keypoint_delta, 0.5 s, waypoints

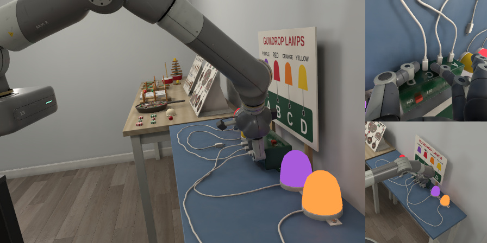R 174 355 917, 6 86 50, -5 -50 86, 24, tips 0 -27 175, 30 106 171, 0 20 177, -30 105 171. Camera 400, -3 25 97, 99 12 0

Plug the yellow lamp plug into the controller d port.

R488484500499497504500502496t500502501i500519486m500502501r500520486
